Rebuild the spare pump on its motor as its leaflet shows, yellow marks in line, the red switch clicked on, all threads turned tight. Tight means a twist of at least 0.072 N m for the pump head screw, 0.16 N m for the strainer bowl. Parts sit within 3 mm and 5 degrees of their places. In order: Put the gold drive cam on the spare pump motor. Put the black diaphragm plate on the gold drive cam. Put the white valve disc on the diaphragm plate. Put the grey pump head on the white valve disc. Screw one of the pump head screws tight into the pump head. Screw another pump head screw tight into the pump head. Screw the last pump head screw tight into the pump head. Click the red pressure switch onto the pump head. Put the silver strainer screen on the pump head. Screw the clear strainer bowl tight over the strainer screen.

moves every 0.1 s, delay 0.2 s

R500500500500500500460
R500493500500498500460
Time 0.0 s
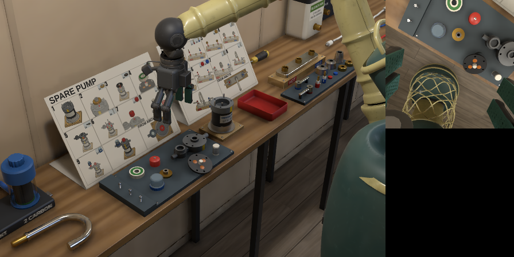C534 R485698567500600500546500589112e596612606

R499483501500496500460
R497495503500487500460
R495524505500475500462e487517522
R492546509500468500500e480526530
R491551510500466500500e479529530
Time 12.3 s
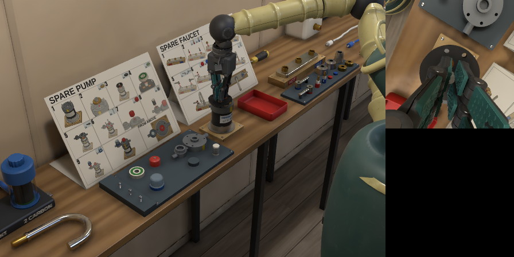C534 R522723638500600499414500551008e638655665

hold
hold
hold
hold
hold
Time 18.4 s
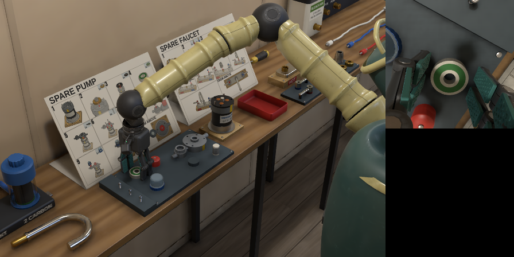C534 R455756575500600500415500553060e556656626

hold
R500500499500500500481
hold
hold
R500500500
Re500504503
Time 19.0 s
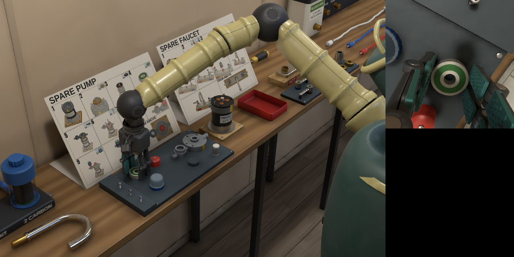C534 R455756575500600500415500553046e556656626

hold
hold
hold
R502487501
R505474505
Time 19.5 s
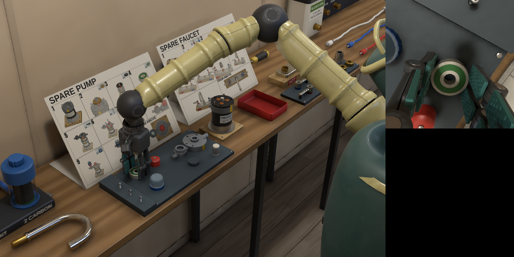C534 R455756575500600500415500553045e556657627

R517470516
R528477526e533487523
R534482534e539491529
R536484536e541492528
R537484534e542492526
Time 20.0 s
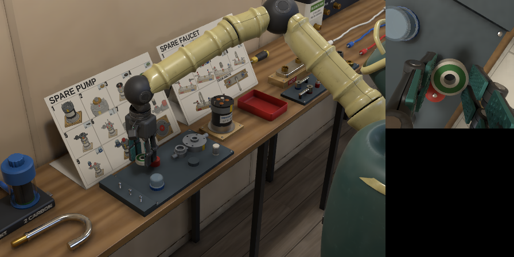C534 R462745582499600500415499553045e566651632

R537484534e542494525
R536484536e543495524
R537484537e544497523
R537484536e544499522
R537484535e545501521
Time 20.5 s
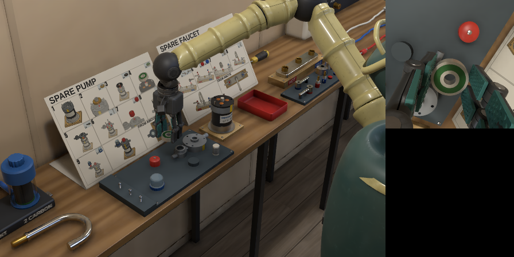C534 R481736601499600500415499553045e589647646

R537484536e545503519
R536485536e545505517
R536486536e545507516
R537488536e545509516
R538492537e545512516
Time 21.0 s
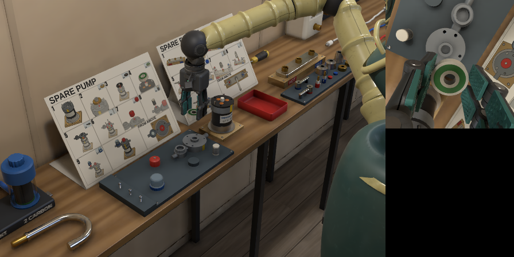C534 R501728621499600500415499553045e615648658

R537496536e543515514
R531498530e536514511
R523499523e525512508
R512499512
hold
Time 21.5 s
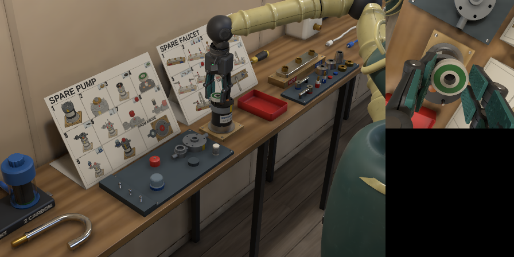C534 R521724640499600500415499553045e638656666

hold
hold
R500504499
R500507500
R500508500
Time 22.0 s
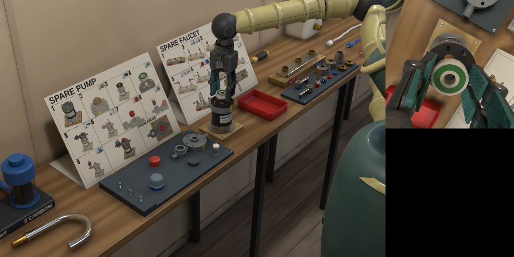C534 R524724643500600500415500553045e642657667

R500507499
R500507499
R500507499
R500505500
hold
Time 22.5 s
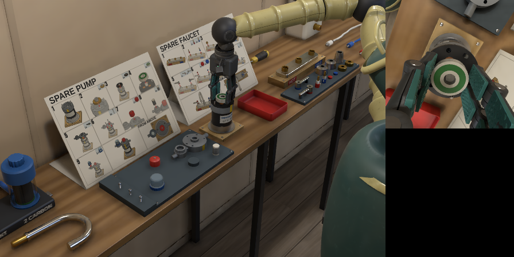C534 R524728643500600500415500553045e641658667

hold
R499501500500500500510
hold
hold
R500500499
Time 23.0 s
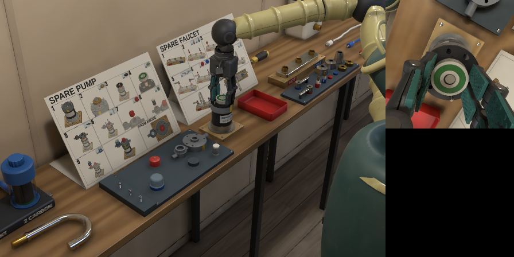C534 R524729643500600500415500553051e641658668

hold
hold
R500493499
R499481498
R493478490
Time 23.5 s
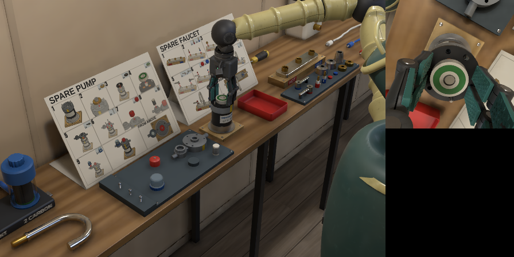C534 R524729643500600500415500553055e641658668

R482485477500501500500e479486491
R474496468e468486489
R471505464e463486488
R472513465e462489488
R474522467e463494490
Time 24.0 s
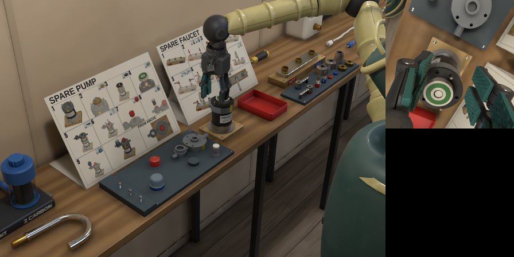C534 R515723633500600500416500554055e633652664

R477531471e466500493
R481536476e468504495
R485535481500501501500e473506496
R489529486
R493518491
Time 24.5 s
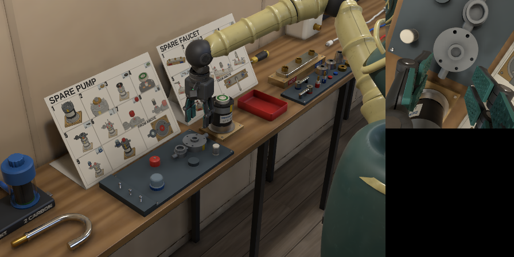C534 R503737617501600500416500554055e614649658

R497508496
hold
R501500500499500500500
hold
hold
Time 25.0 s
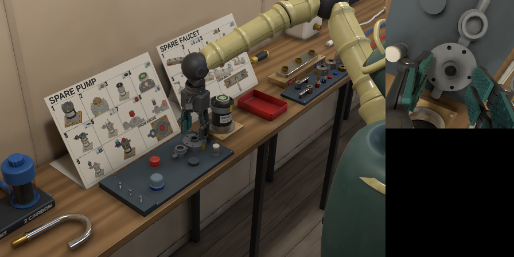C534 R500744614500600501416500555055e607651657

R499506500500499500489
R498513500
R499516500
R500513500
R500507499
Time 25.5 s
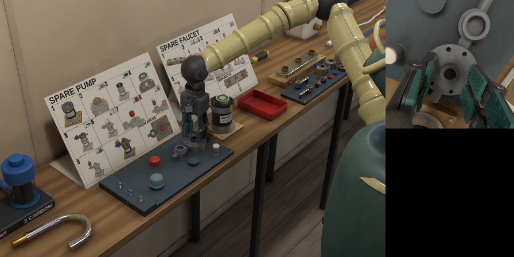C534 R500748614500600500416500554044e606652658

hold
R500500500
hold
R500500500500499500474
hold
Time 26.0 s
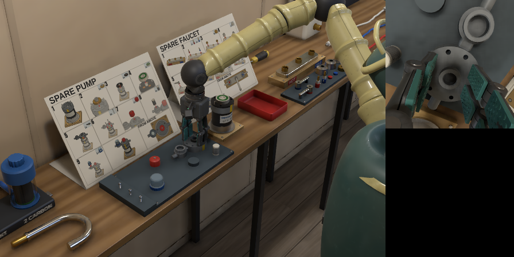C534 R500750614500600500416500554044e605653658

hold
hold
hold
R500500500500500500492
hold
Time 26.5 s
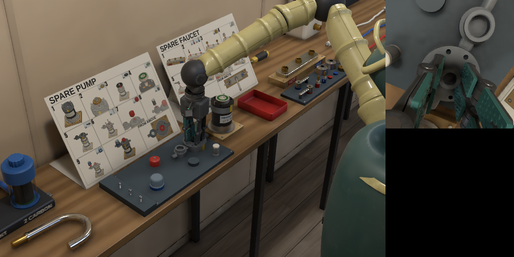C534 R500751614500600500415500553025e605653658

hold
R500488499e504498500
R500475499e507494499
R501468499e509491497
R500467499e509490496
R499467500e508489495
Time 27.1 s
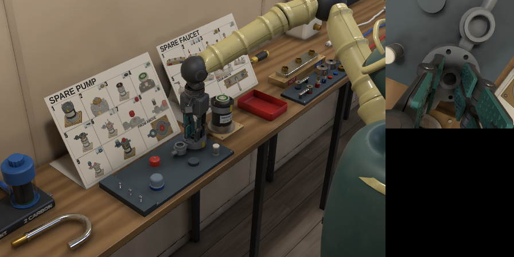C534 R500747614500600500415500553025e607652658

R500466500e507490496
R502466502e509491497
R505468505e512492498
R512473515e521497503
R521480525e529503509
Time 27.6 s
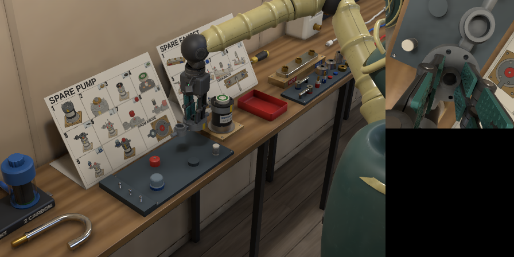C534 R500728614500600500415500553025e611646656

R528489533e536509514
R531496537e538513516
R531499538e538516516
R530500536501499500500e536516514
R525500530e529514510
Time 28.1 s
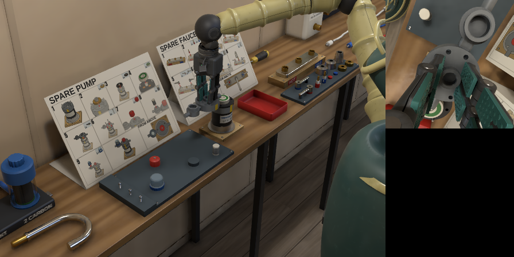C534 R512719629500600499415500553025e628649661

R518500522e521511507
R509500511
hold
R500499499
hold
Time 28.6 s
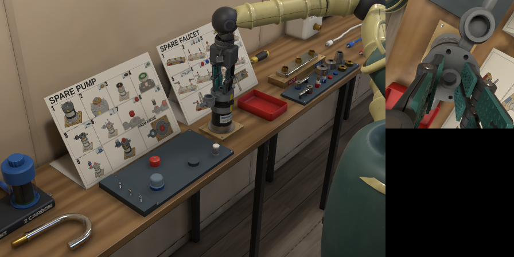C534 R524719643499600500415500552025e642656666

hold
R500503500
R499506499
R499507499
R500506499
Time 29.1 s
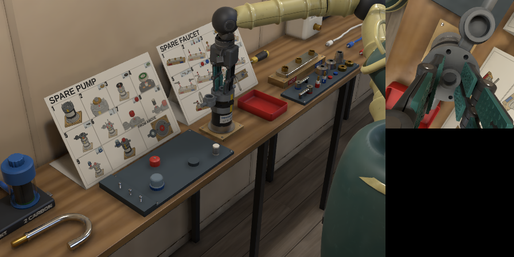C534 R524719643500600500415500552025e642656666

R501507499
R500507499
R500505499
hold
hold
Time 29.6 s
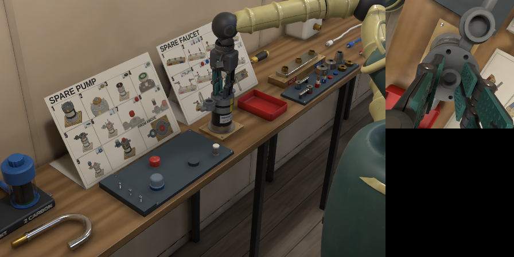C534 R524723643500600500415500552025e642657667

R500501500500500500511
hold
hold
R500500499
hold
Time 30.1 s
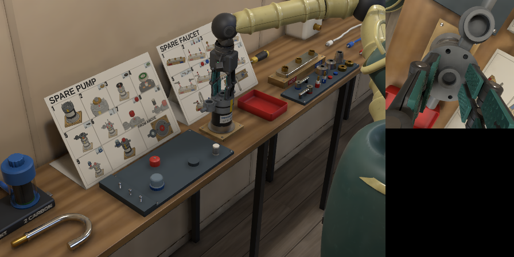C534 R524724643500600500415500552036e642657667

hold
R499493498
R498480497
R491476487500499500500e490489493
R479485471500497500500e475485490
R470498460500496499500e463483487
